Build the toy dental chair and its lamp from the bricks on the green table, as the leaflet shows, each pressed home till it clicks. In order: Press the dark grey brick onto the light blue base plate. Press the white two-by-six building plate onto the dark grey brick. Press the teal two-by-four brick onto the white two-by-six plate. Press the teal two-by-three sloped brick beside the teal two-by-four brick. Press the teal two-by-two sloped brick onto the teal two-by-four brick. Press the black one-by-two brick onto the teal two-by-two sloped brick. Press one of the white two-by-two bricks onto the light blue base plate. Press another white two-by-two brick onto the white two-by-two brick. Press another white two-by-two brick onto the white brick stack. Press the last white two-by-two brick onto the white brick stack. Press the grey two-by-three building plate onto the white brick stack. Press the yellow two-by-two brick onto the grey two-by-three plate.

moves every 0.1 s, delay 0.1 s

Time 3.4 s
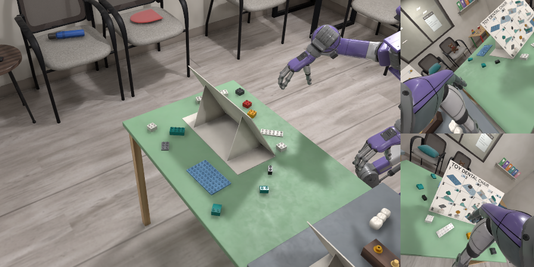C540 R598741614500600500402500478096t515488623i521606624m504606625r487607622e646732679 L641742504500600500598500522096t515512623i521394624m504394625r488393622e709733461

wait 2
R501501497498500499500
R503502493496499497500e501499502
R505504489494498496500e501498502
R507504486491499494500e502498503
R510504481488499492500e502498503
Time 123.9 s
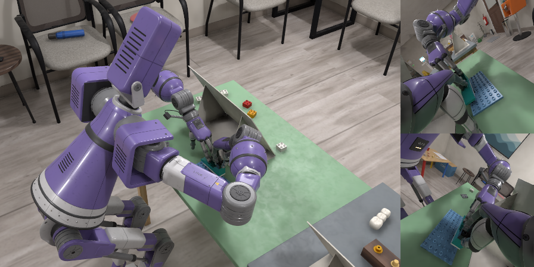C540 R518773533497600501439497579010t515534624i524559625m506559625r490543556e525724443 L500781556512598485440519578096t515512623i524394624m506394625r490460566e434734640

Rt500499500i500501500m500501500 L496490503
R500500500t500499500i500502500m500502500 L492485508
R500499500t500498500i500502500m500502500 L483484517501498501500i500498499m500501499
R500498500t500498500i500503500m500503500 L474485526502497502500
R500490500t500492500i500508500m500508500r500499504 L469486531503497502500e456481511
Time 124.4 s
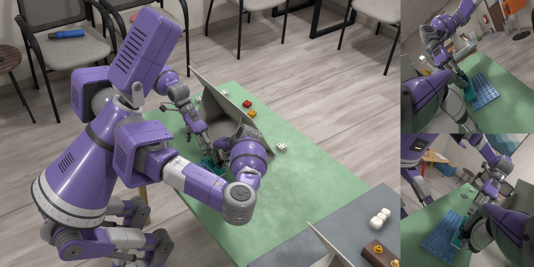C540 R518773533497600501439497579016t515531624i524562626m506562625r490543556e525724443 L495775562510599487439516577096t515512623i524397625m506393625r490460566e429730643

R503483497t500487500i500513500m500513500r500499505 L467487534503497502500
R513482485500504499500t500484500i500516500m500516500r500499505 L470488537502497502500
R524485474500508499500t500489500m500511500r500499505 L475488538502497503500
R531491467499510500500r500499505 L476487539502497503500
R534498467499510500500 L475488539502498502500
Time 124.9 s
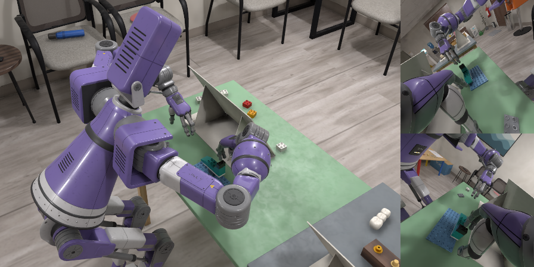C540 R526765525498600501445498584050t515514624i524580626m506580625r490541563e521721438 L479768582507599492434511574096t515512623i524398626m506394625r490460566e402722646

R540500478499510499500 L472489538502498502500
R544500491499510499500 L469489535502497503500
R546501506499510499500 L466489534502497503500
R542501517499509499500e520502524 L464489530502497503500
R536501520499508499500 L462488525502497503500
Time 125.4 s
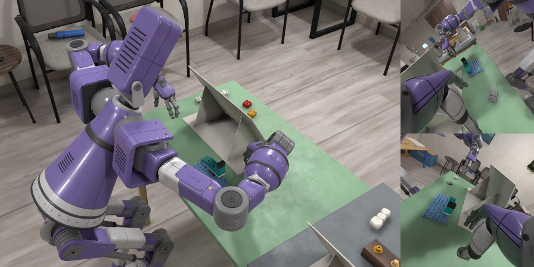C540 R549765519499600500462499593052t515513624i524580626m506580625r490540566e520721436 L461761601504600496430506571096t515512623i524398626m506394625r490460566e375717639

R530502519500507498500 L461488523502497502500e461499474
R520506513500505498500 L466490521502498502500e469500476
R511507507 L474492519501498502500e479500482
R505505503 L482494515501498502500
L489495511501499502500
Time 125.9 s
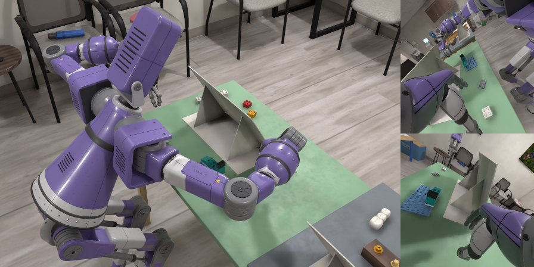C540 R561767526500600500471500596052t515513624i524580626m506580625r490540566e527722446 L443756613501600499426502567096t515512623i524398626m506394625r490460566e355716626

L495498506
hold
hold
L500500500
hold
B509500500
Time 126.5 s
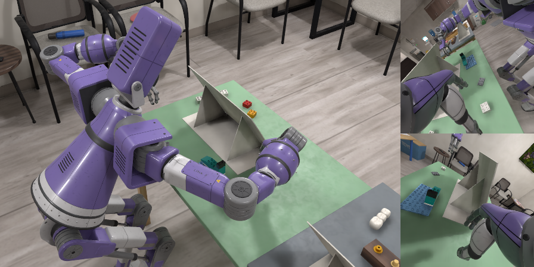C540 R561767526500600500471500596052t515513624i524580626m506580625r490540566e527722446 L441755615500600500426500567096t515512623i524398626m506394625r490460566e354716624

B525500500
B539501499
B546501499
B545501500
B535501500
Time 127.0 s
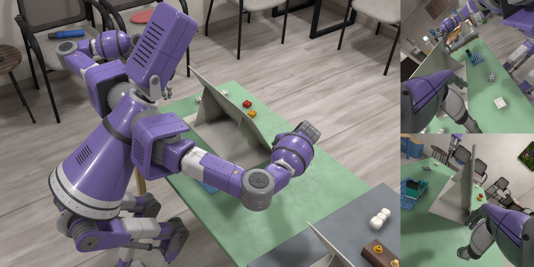C540 R576768536500600500471500596052t515513624i524580626m506580625r490540566e539722454 L456755625500600500426500567096t515512623i524398626m506394625r490460566e366716633

B519500500
hold
hold
hold
R501501502
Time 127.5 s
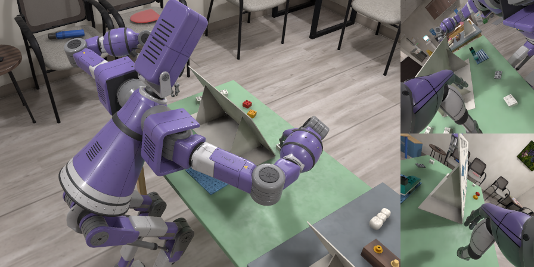C540 R581767539500600500471500596052t515513624i524580626m506580625r490540566e547722459 L462755629500600500426500567096t515512623i524398626m506394625r490460566e374716638

hold
hold
R500500501
R500503507500499500500
R500506515500497500500
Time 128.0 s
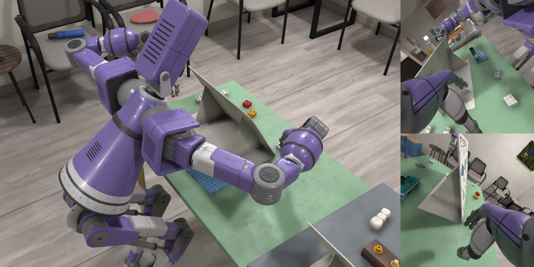C540 R581767540500600500471500596052t515513624i524580626m506580625r490540566e547722459 L462755629500600500426500567096t515512623i524398626m506394625r490460566e374716638

R501510525500494500500
R502514533500493500500
R502516540500492500500
R502516541500491500500
R501516540500491500500
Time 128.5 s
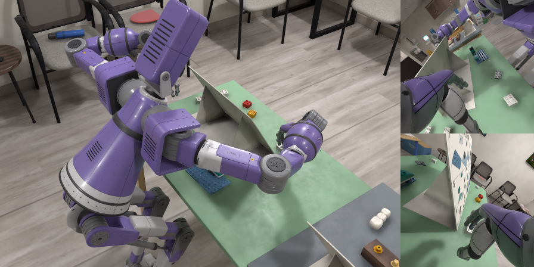C540 R582774557500600500459500591052t515513624i524580626m506580625r490540566e554726473 L462755629500600500426500567096t515512623i524398626m506394625r490460566e374716638

R501516538500492499500e508506540
R501514533500493499500e505504536
R501512525500495500500e503504530
R500511516500497500500
R500509509
